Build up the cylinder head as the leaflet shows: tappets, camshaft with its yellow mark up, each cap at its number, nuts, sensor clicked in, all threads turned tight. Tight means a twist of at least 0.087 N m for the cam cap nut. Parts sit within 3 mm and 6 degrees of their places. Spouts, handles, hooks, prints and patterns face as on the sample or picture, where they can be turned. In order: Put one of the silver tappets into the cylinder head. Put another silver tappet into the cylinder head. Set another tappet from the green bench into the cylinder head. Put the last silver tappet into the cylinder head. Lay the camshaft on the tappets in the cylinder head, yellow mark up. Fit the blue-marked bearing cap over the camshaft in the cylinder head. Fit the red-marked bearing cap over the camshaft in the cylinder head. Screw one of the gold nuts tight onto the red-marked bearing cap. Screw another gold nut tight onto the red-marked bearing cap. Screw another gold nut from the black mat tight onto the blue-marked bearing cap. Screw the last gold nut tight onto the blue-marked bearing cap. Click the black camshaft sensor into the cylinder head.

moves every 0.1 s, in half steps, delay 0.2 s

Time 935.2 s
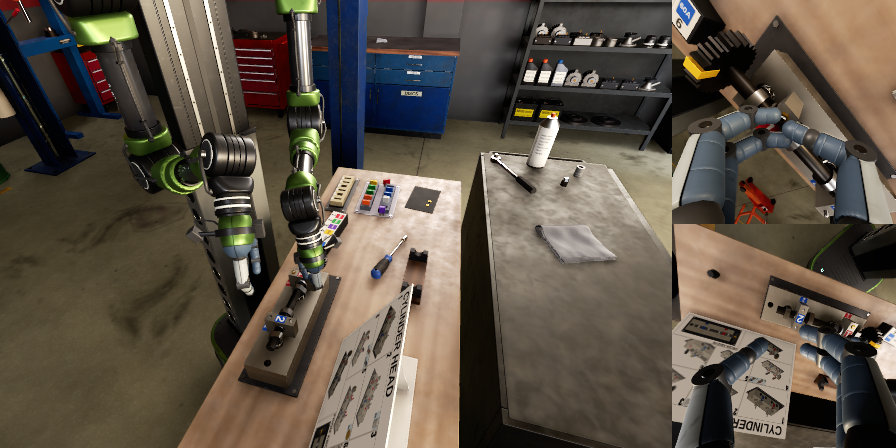C538 R454622364500600500488500599035t500473646i512525647m488525647e391598434 L478670408491596525535526410000t500507628i512489632m488501626e476597496

hold
hold
L498498505t500487492i500518488m500505497
L498496505t500496498i500507497m500502499
L498492505t500501500i500499500m500499500
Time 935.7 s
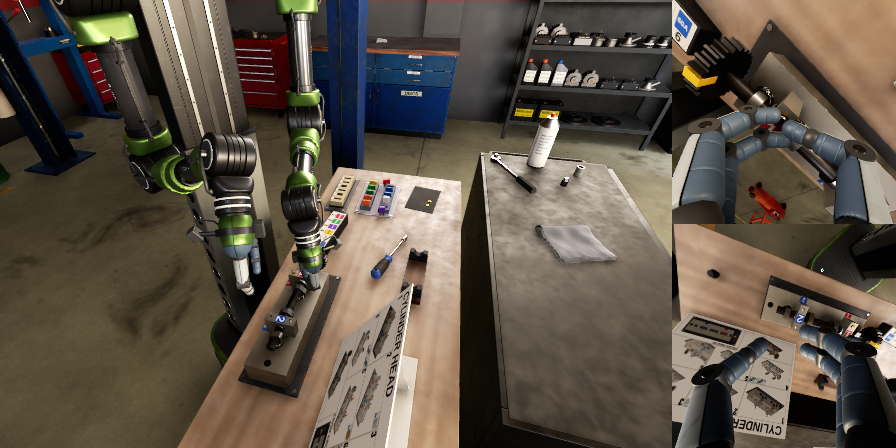C538 R454622364500600500488500599035t500473646i512525647m488525647e391598434 L478669408492597525532526409000t500507629i512489633m488501626e476598496

L500490504500496500500t500502500i500497500m500498500
L500486504500474500500t500503500i500495500m500496500
L501488502500448500500t500507500i500493499m500489501
L504490499500414500500i500497499m500488503
L505494496500388500500i500500498m500489503
